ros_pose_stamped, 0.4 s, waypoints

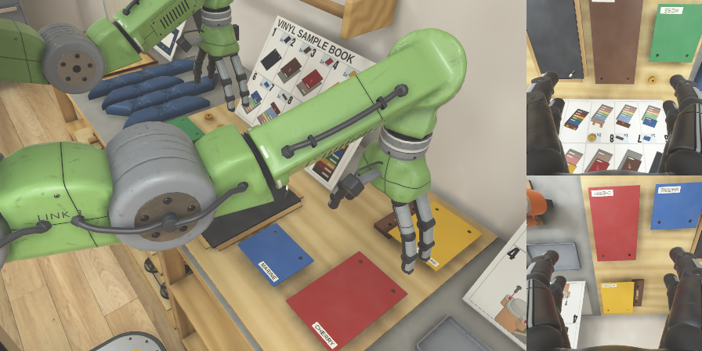R 500 -294 998, 0 0 -100, 1 100 0, 126, tips 18 -74 147, 18 74 147, -18 74 147, -18 -74 147. L 521 188 999, 0 0 -100, 1 100 0, 126, tips 18 74 147, 18 -74 147, -18 -74 147, -18 74 147. Base. Camera 120 -510 1447, 45 60 -66, 81 -59 2
right_pose: {position: {x: 0.5000, y: -0.2939, z: 0.9981}, orientation: {x: -0.004, y: -1.000, z: 0.000, w: 0.000}}
right_gripper: {position: 0.1261}
right_thumb: {thumb_x: 0.0184, thumb_y: -0.0738, thumb_z: 0.1467}
right_index: {index_x: 0.0184, index_y: 0.0737, index_z: 0.1467}
right_middle: {middle_x: -0.0184, middle_y: 0.0737, middle_z: 0.1467}
right_ring: {ring_x: -0.0184, ring_y: -0.0737, ring_z: 0.1467}
left_pose: {position: {x: 0.5211, y: 0.1885, z: 0.9989}, orientation: {x: -0.004, y: -1.000, z: 0.002, w: 0.001}}
left_gripper: {position: 0.1261}
left_thumb: {thumb_x: 0.0184, thumb_y: 0.0740, thumb_z: 0.1466}
left_index: {index_x: 0.0184, index_y: -0.0741, index_z: 0.1465}
left_middle: {middle_x: -0.0184, middle_y: -0.0741, middle_z: 0.1465}
left_ring: {ring_x: -0.0184, ring_y: 0.0741, ring_z: 0.1465}
base: {forward: 0.0000, left: 0.0000, turn_left: 0.000}

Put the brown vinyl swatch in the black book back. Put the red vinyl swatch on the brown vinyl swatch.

right_pose: {position: {x: 0.4998, y: -0.2936, z: 0.8975}, orientation: {x: -0.004, y: -1.000, z: -0.001, w: 0.000}}
left_pose: {position: {x: 0.5203, y: 0.1882, z: 0.8985}, orientation: {x: -0.004, y: -1.000, z: 0.001, w: 0.001}}
